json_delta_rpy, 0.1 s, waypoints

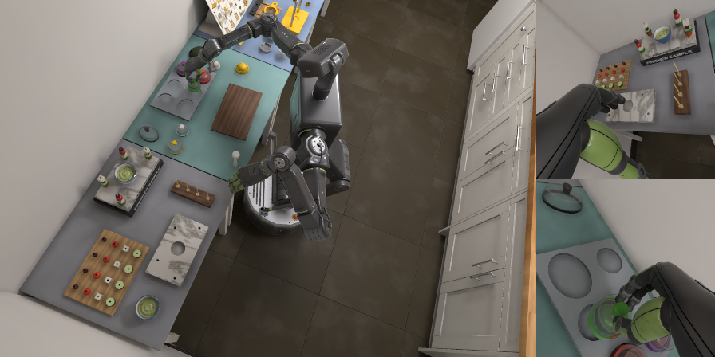R 574 -290 121, -1 1 -100, 99 17 0, 13, tips 15 33 124, 24 62 126, 6 59 125, -10 43 56, -22 42 51. L 293 368 386, 0 -1 -100, -98 -19 0, 96, tips 15 12 123, 21 -106 124, 4 -106 125, -13 -107 122, -28 -104 102. Base. Camera 354 901 1593, -10 -41 -91, -99 -2 12

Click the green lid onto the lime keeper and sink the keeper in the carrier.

{"right": {"position": {"x": -0.3, "y": 0.8, "z": 0.6}, "grip": 0.01, "thumb": {"thumb_x": 2.9, "thumb_y": 20.4, "thumb_z": -7.0}, "index": {"index_x": -2.3, "index_y": -12.9, "index_z": -4.1}, "middle": {"middle_x": 0.0, "middle_y": -7.7, "middle_z": -4.0}, "ring": {"ring_x": -0.2, "ring_y": -0.5, "ring_z": -0.3}, "little": {"little_x": 0.6, "little_y": -0.8, "little_z": 1.5}}, "left": {"position": {"x": -0.1, "y": 0.2, "z": -0.1}, "rotation": {"roll": 0.2, "pitch": 0.1, "yaw": 0.0}}, "base": {"forward": 0.3, "left": -0.7, "turn_left": 0.0}}
